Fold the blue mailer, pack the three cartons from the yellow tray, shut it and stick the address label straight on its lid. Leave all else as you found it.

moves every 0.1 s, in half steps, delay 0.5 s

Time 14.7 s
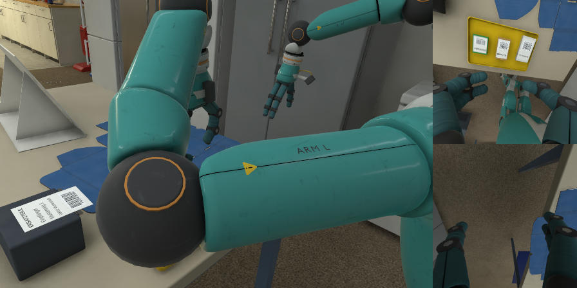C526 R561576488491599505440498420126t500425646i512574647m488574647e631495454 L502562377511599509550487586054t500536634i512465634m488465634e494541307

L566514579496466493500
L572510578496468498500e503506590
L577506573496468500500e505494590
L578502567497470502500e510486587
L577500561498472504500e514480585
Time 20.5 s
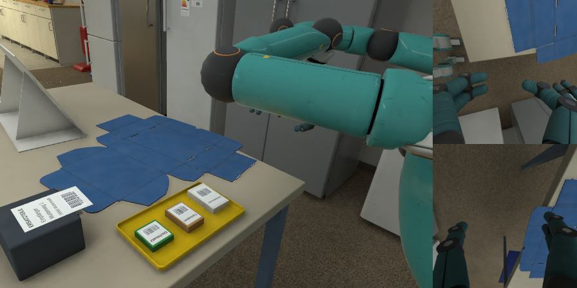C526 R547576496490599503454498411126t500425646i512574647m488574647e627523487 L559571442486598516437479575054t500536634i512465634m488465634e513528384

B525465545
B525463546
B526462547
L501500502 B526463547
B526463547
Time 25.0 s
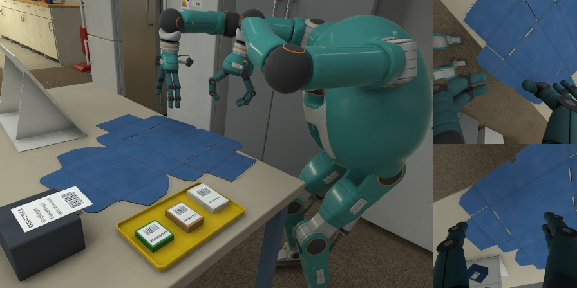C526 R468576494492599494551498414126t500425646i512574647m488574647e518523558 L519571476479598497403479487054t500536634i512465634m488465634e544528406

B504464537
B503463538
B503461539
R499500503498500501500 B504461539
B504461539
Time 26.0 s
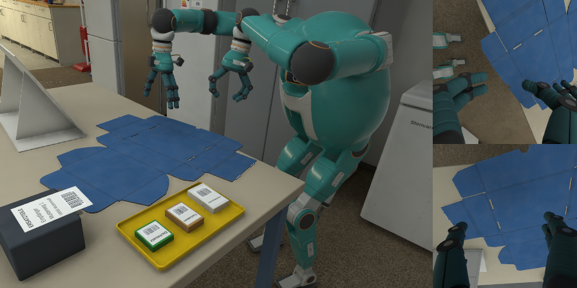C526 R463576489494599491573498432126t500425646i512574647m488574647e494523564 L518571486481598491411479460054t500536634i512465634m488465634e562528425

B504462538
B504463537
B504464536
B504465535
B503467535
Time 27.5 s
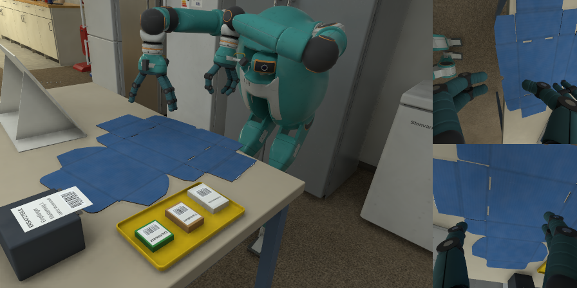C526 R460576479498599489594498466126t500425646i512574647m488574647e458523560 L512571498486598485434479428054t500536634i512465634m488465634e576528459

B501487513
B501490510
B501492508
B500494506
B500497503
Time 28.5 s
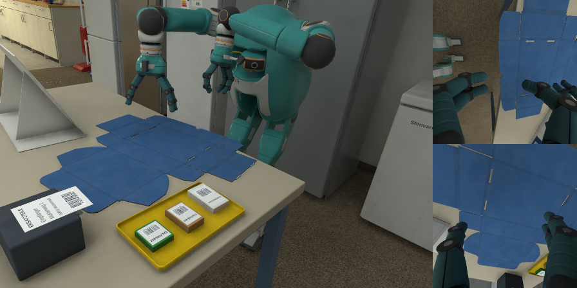C526 R460576476499599489597498476126t500425646i512574647m488574647e450523556 L509571500488598483442479422054t500536634i512465634m488465634e577528468

R493568485
R492582484
R492576484
R496566489
R496552493
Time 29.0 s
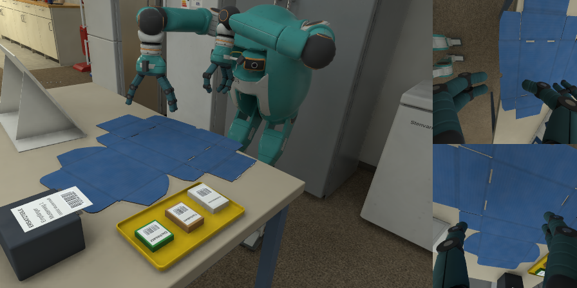C526 R460579475499599489597498476126t500425646i512574647m488574647e450524556 L510571500488598483442479422054t500536634i512465634m488465634e577528468

R498542497
R502532499
R500518500
R500506500
hold
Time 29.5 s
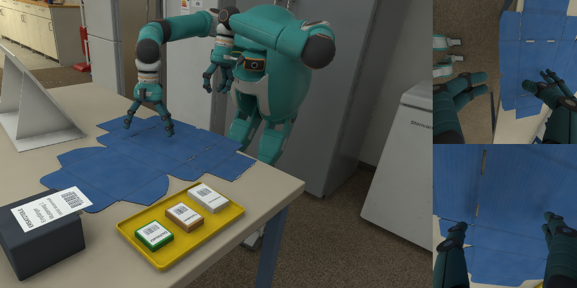C526 R458598472499599490597498476126t500425646i512574647m488574647e455534553 L510571500488598483442479422054t500536634i512465634m488465634e577528468

hold
R498506501
R498510501
R498512501
R498514501
R498516501t500501501
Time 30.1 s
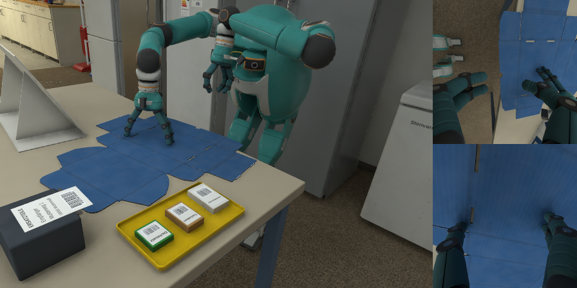C526 R458602471499599489597499476126t500424645i512574647m488574647e456537552 L510571500488598483442479422054t500536634i512465634m488465634e577528468

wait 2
R497516514502502499500t500502500
R493516535502506499500
R491516543502508499500
R493516527t500503501
Ri500496502
Rt500503502i500495502
Rt500504502i500494502
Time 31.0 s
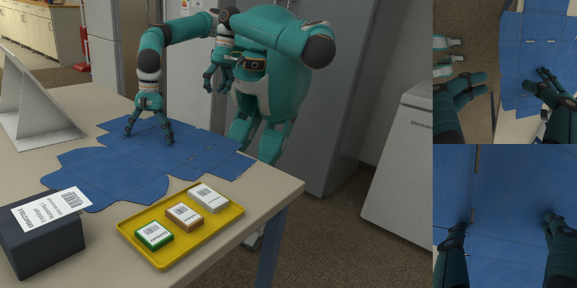C526 R458602474498599489597499474126t500424645i512576646m488574647e452537555 L510571500488598483442479421054t500536634i512465634m488465634e577529468

R497516507i500493503
hold
R497520507i500492503
R497526507t500505502m500499500
R498528508i500491504m500499501
Ri500490504
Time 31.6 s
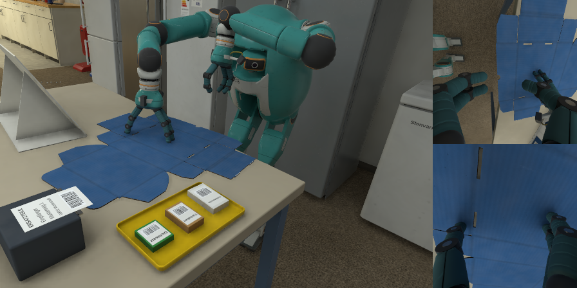C526 R457602477498599489596499473126t500424645i512577645m488575646e450537557 L510571500488598483442479422054t500536634i512465634m488465634e577528468

Rt500506503
Ri500489504m500498500
hold
R497530507t500507503i500488504 L498520497491498505500e506494499
R497534507 L501556490477496516500e512500497
R497536507502502499500t500508503 L503580486467496522500e512524497
R495538508i500487505 L504588488465496523500
Rt500509503 L501584490469496523500
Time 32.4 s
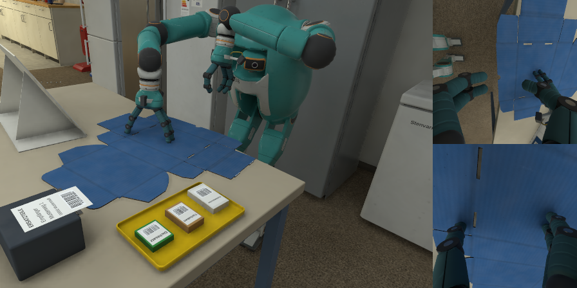C526 R457602477498599489596499473126t500423645i512576646m488574647e450537557 L510571500488598483442479422054t500536634i512465634m488465634e577529468

Ri500486505m500500501 L499578491477498516500
L499572491486498508500
R497540507t500510504i500485506 L498566492
Ri500484506 L493552485498500501500e507522503
Ri500483506 L486532473e506506499
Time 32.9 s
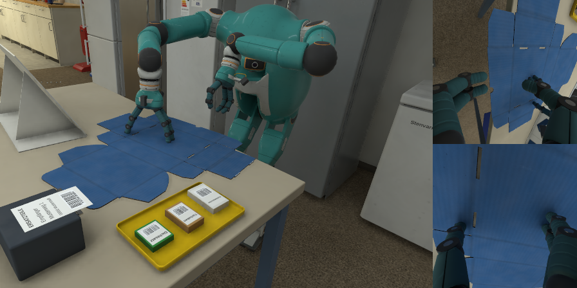C526 R457602477498599488596499473126t500423645i512577645m488573646e450537557 L511590497471586457452449429054t500536634i512465634m488465634e579537468

L479514466502500499500e507496496
Rt500511504i500482506m500500499 L477502465505500497500e507488496
L479490468514500492500e506478494
Rt500512504 L486484480525500483500e505470492
Ri500481506 L490480487535500477500e503468493
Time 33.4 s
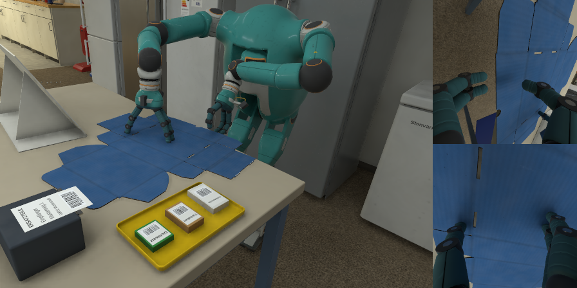C526 R457602477498599488596499473126t500423645i512577646m488574647e450537557 L509606494468581452455442432054t500536634i512465634m488465634e580546470

L492476486540500474500i500501500e498468497
Rt500513505i500480506 L488470484534500479500m500501500e493472497
Ri500479506 L483456480519500489500i500503500m500502500
L480452470507500496500m500503500
Rt500514505i500478506 L474456460i500504499
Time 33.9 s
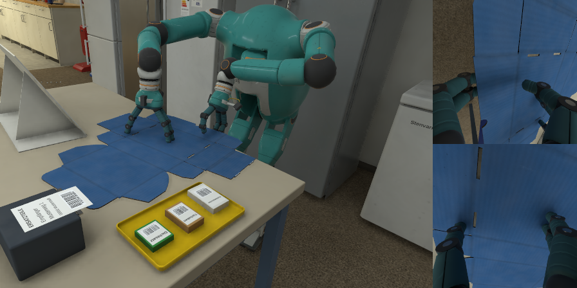C526 R457602477498599488596499473126t500423645i512577646m488574646e450537557 L506603488479592467449461424055t500536634i512464635m488464635e581540468

L469466453i500505499m500504499
Rt500515505 L465478449i500505498m500505498
Ri500477506 L464494447i500506498
Rt500516505 L464508444i500506498m500505498
Ri500476506 L466522448m500505499
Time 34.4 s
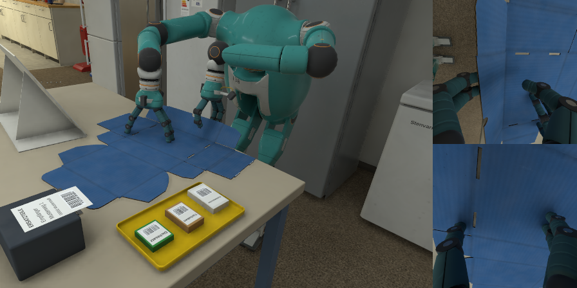C526 R457602476498599488596499473126t500423645i512576646m488574646e450537557 L502593483488598482446478419057t500536634i512462636m488462636e579534468

Ri500475507 L468536451i500506499m500505499
Rt500517505 L476536463
Rt500517506i500474508 L488524479
hold
Rt500517506i500474508
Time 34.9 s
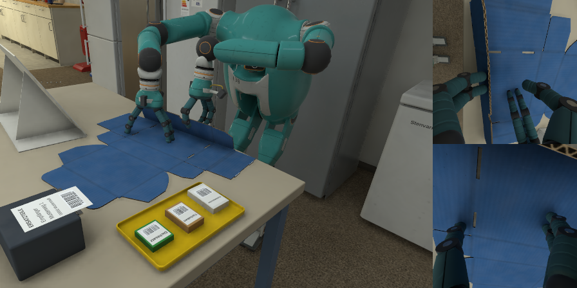C526 R457602476498599488596499472126t500423645i512577645m488574646e450537557 L493592470488598483445479419055t500536634i512464634m488464634e574533469

R498544508t500518506i500473507 Lm500506500
Lm500506501
Rt500519506i500473507 Li500506501
hold
Ri500472507
Rt500520506 Lm500506501
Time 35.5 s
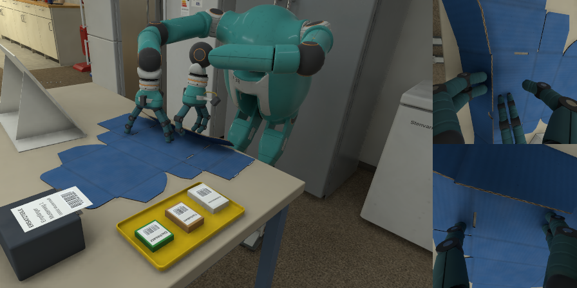C526 R457602476498599488596499472126t500423645i512576646m488574646e450537557 L491594466488598484445480419055t500536634i512464633m488464634e571535470

Li500506501
Ri500471507
Rt500521506 Lm500507501
Ri500470507
hold
Rt500522506
Ri500469507
hold
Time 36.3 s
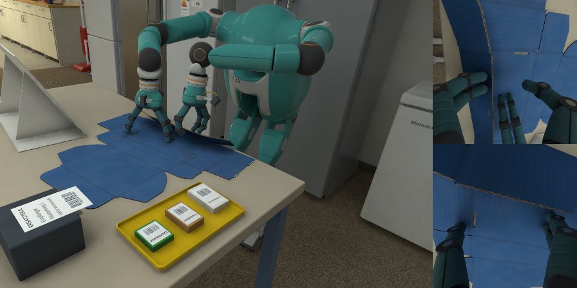C526 R457602476498599488596499472126t500423645i512576646m488574646e450537557 L491594466488598484445480419055t500536634i512465634m488464635e571535470

Ri500468507 Lm500507500
Rt500523506
hold
Ri500467507
hold
hold
Rt500524507i500466507
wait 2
Ri500465507
R498544508t500525507 Lm500507499
hold
Ri500465507
Li500505500
Ri500465507 L500508500
Ri500464507 L511492514
L520482530
L526478540
R498544508 L526478540i500498500m500502500
L528476535i500496500m500500501
Ri500463507 L524470525m500499500
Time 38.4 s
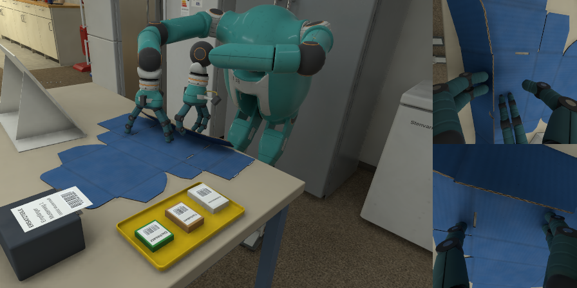C526 R457602476498599488596499472126t500424645i512575646m488574646e450537557 L492593468488598483445479419051t500536634i512468635m488468634e573534470

Rt500524507 L521458511m500496500
L521462508505484501500t500501502i500497503m500494503e517472497
L529480513508454505500i500497503m500494503
L532498518509434507500
Ri500463507 L531506516510428508500
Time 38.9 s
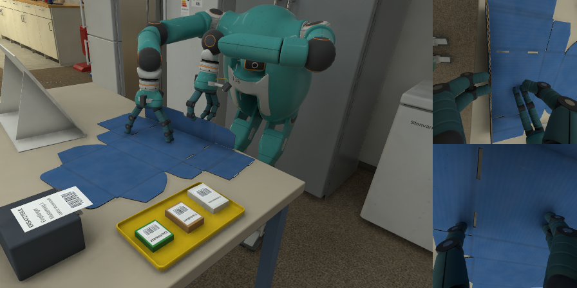C526 R457602476498599488596499472126t500425645i512575646m488574646e450537557 L500584478488598482446478419051t500536634i512467635m488470635e578530468

L528504511511428510500
L527504507511428510500t500501500
Rt500523506 L528504504510428508500
Ri500462507 L529504501510428508500
L529504499512428509500e535500496
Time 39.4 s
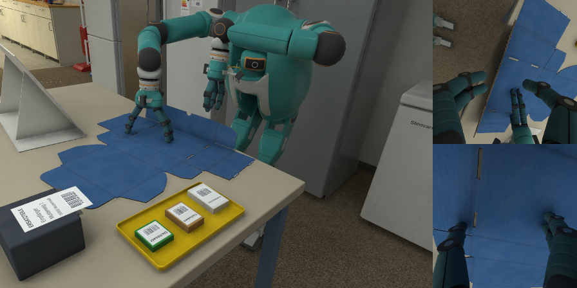C526 R457602476498599488596499472126t500425646i512574646m488574646e450537557 L508579482490598483486482403057t500537636i512463637m488463637e584527467

L532502495512428509500
Rt500522506 L525502494509446507500
L510504497504474502500
hold
Ri500462507
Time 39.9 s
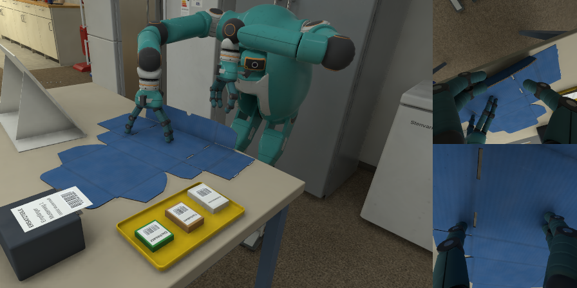C526 R457602476498599488596499472126t500425646i512574646m488574646e450537557 L517579484492599487553493415058t500538636i512463637m488463637e591528466

hold
L498502497
Rt500522506
L490504495498518497500t500498499i500501500m500501500
L476506491494548494500t500494499i500504500m500503500
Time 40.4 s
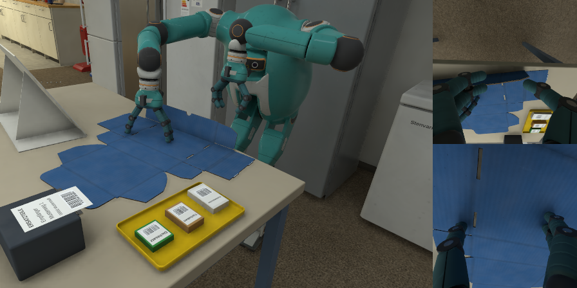C526 R457602476498599488596499472126t500424645i512574647m488574646e450537557 L521579484492599488572498431058t500538636i512463637m488463637e595528465

Rt500521506 L466506490492568491500t500498499i500501500m500501500
Ri500463507 L464504491491574489500t500496499i500504499m500503499
L465504493489574490500t500493498i500506498m500506498
R498544508 L465504496490574492500t500491498i500508498m500508498
L464504498491576489500t500493498m500506498
L465504500491576489500t500506501i500495500m500496500
L465508504490570492500t500510501i500493499m500493499
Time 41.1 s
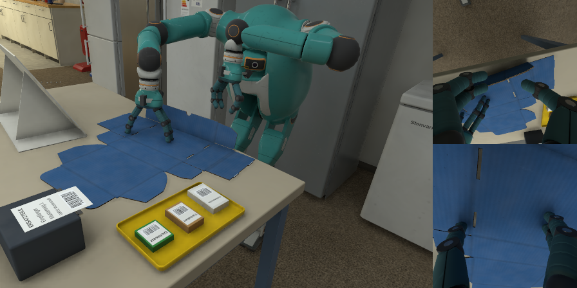C526 R457602476498599488596498472126t500424645i512574647m488574646e450537557 L516579483492599486541491409053t500535635i512465637m488465637e590528466

L469516502491564493500e477496504
L472534496494548494500t500504500
L476558484498524497500m500499500
L476558472499508498500
L474530460
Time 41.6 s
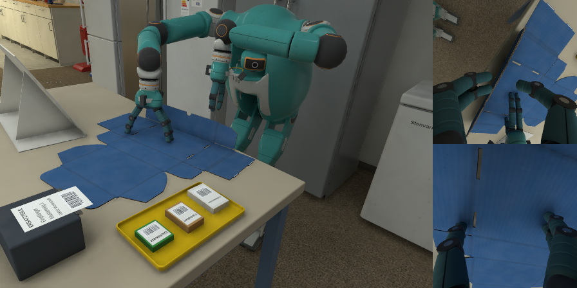C526 R457602476498599488596498472126t500424645i512574647m488574646e450537557 L507580483490598483471481406044t500530633i512469636m488470635e582528467

L469506456500500500500
L468502454
Rt500520506i500464507 L469512453
L470522455i500501500
L473532458
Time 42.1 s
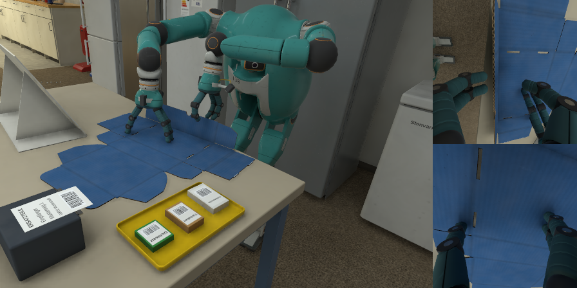C526 R457602476498599488596498472126t500424645i512574647m488574646e450537557 L500590479488598483445479419054t500536634i512465635m488465635e578532468

L476538463i500502500m500502500
L481532472
L488526479i500505500m500506500
Ri500466507 Li500508501
Li500510501m500510501
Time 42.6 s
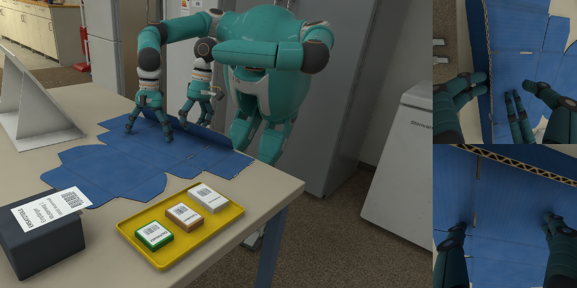C526 R457602476498599488596498472126t500424645i512573647m488574646e450537557 L492593468488598483445479419056t500536634i512463635m488463635e572534470

Ri500467507 Li500511501m500511501
Li500512501m500512501
Rt500519506 Li500513501m500513501
Ri500468506 Li500514501m500514501
Li500514500m500514500
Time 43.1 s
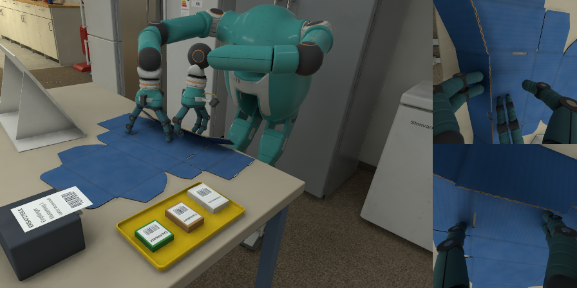C526 R458602476498599487596498472126t500424646i512572648m488574646e450537557 L490595465489598485444481419060t500536634i512459634m488459634e570535471

Ri500469506 Lm500514500
Li500512500
Ri500471505 Lm500512500
Rt500518505i500472505 L492522486m500512499
L493528488497500502500i500510499
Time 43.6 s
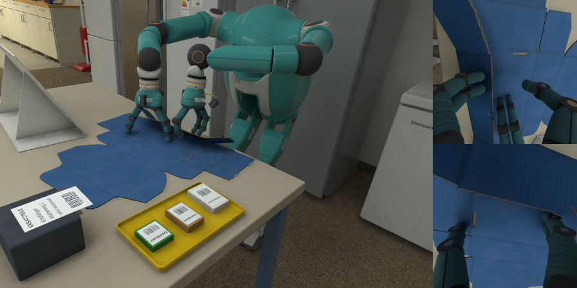C526 R457602476498599487596498471126t500425646i512572648m488574646e450537557 L490596465489598485444481419057t500536634i512462635m488462635e570535471

Ri500473505 L493530488
Ri500474505
Li500508501m500509501
Ri500475505 Li500507501
Rt500517505 Lm500508501
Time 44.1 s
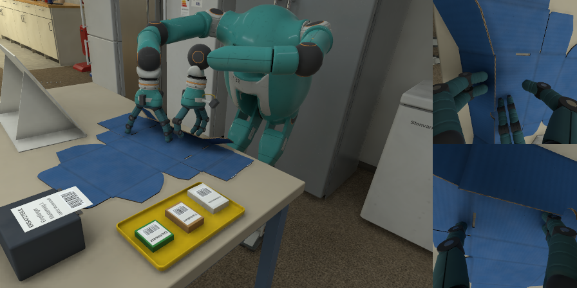C526 R457602476499599487595498470126t500424646i512571648m488574646e450537557 L490596465489598485444481420054t500536634i512466634m488465634e570536471

Ri500476505 Li500506502
hold
Ri500477505 Li500505502m500507502
hold
Ri500478505 Li500505502m500507502
Ri500478506 Lm500507502
Ri500479506 Li500504503
Lm500506502
Rt500516505i500479505
Ri500480505 Li500504502
Rt500515505
Ri500481505 Li500504502
hold
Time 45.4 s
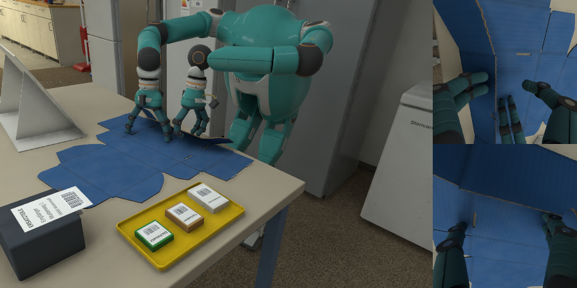C526 R457602476498599487595498470126t500425646i512572648m488574646e450537557 L490596465489598485443481420054t500536634i512466634m488465634e570536471

Ri500482505 Li500503502m500506502
hold
Rt500514505 L497516495
Ri500483504 L507496508
L516478523m500505501
Ri500484505 L524470537i500500501m500503500
Ri500484505 L527468542i500497499m500501500
R501544509t500513504 L528470539m500499499
Rt500512504i500485504 L528464527500500500500
L523454512m500496499
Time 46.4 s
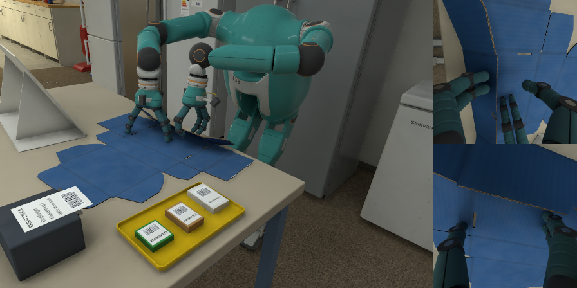C526 R457602476498599488595498470126t500425646i512572647m488574646e449537557 L492593468489598484444480420051t500536634i512468636m488469636e573534470

Rt500511504 L523458507503484501500t500501502i500497502m500494502
L528480516508454505500e519484496
Ri500486505 L532498518510434508500
L533504515510428508500
Rt500510503i500487504 L531506512511428507500
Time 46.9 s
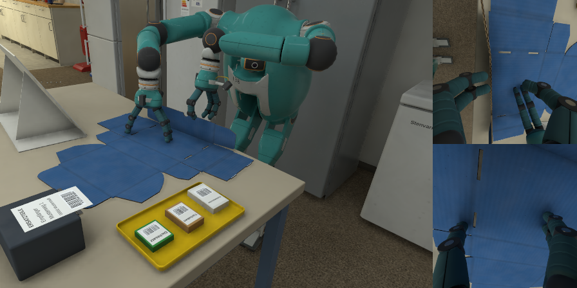C526 R457602476498599488595498470126t500426646i512572647m488574646e449537557 L500582477487598482444478420053t500536634i512466635m488468635e579528468

L527504507512428509500t500501500
Ri500488504 L528504504511428510500
Rt500509503 L531504500510428508500
L531504498511428507500
L532502495510428508500e536498497
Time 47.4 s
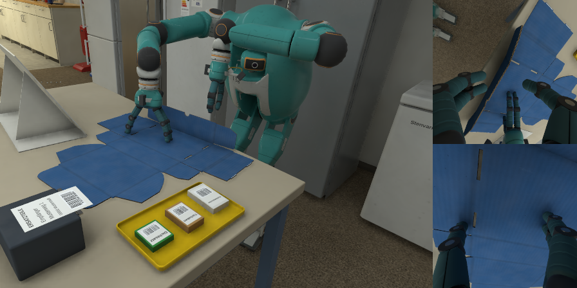C526 R457602476498599488596498470126t500425646i512572647m488574646e449537557 L509579481491598484498484401057t500537636i512463637m488463637e585527466

Ri500489503 L524504493509446507500e529494499
L510504494505474504500e518498499
Rt500508503i500490503 L501504497
hold
Ri500491503
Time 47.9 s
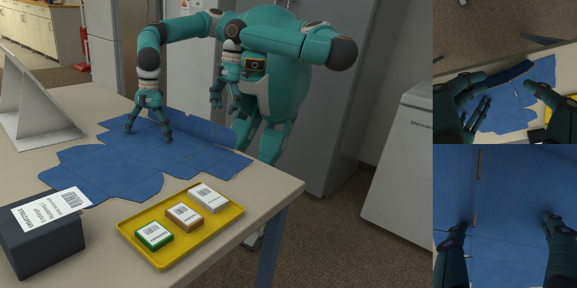C526 R457602476498599488596498470126t500425646i512572647m488574646e450537557 L518579482492599487562495422058t500538636i512463637m488463637e593528465

hold
hold
Rt500508503i500492503
hold
L495506496
Ri500493503 L494506494
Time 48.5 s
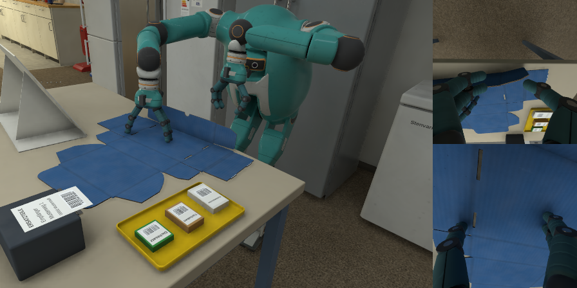C526 R457602476498599488596498470126t500425646i512572647m488574646e450537557 L520579482491599488571498429058t500538636i512463637m488463637e595528465

Rt500507503 L497504495
hold
Ri500494502
Rt500506502 L498506497
L497526495
Ri500495502 L494554494
L494570494501502497500
Rt500506502 L496570493
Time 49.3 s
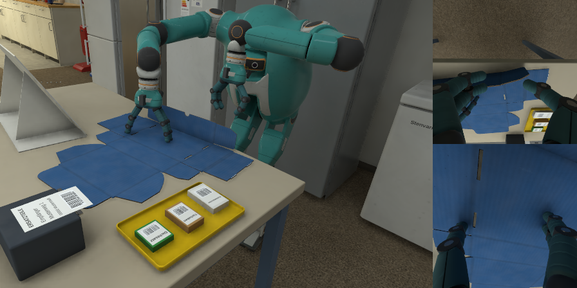C526 R457602476498599488596498470126t500425646i512572647m488574646e450537557 L520579481491599488571498429058t500538636i512463637m488463637e595528465

Rt500505502i500495502 L487550482500506500500
Ri500496502 L478526467500512500500
L477508465498526497500
L482502474497544495500
L483502480496552493500
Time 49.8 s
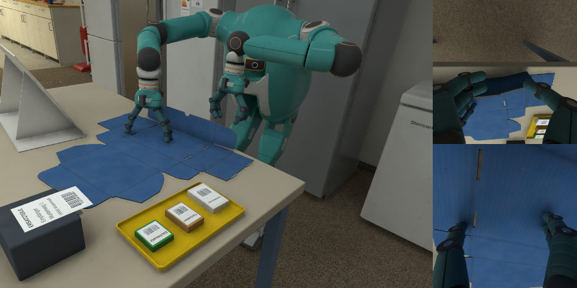C526 R457602476498599488596498470126t500425646i512573647m488574646e450537557 L519591481492599489570497429058t500538636i512463637m488463637e595535466

Ri500497501 L482502483496552493500t500499501
L478500487497552495500
L474500492497552495500t500498499i500503497m500502497
L474504495496552493500t500489493i500511493m500511493
L475510497496552493500t500488493i500512494m500512494
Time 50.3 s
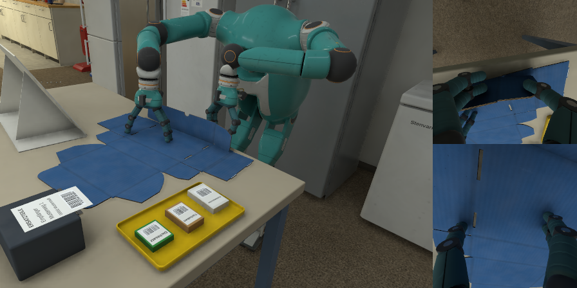C526 R457602476498599488596498471126t500425646i512573647m488574646e450537557 L515595474492599489550494413058t500538636i512463637m488463637e592536466

Ri500498501 L476510498496552493500i500510496m500498500e479494503
L478508502496550493500i500506499e480492502
Rt500506502 L481506504497546495500t500497499
L485506507497544495500t500504503m500500499
L488502507497540495500t500499502i500507497m500509497
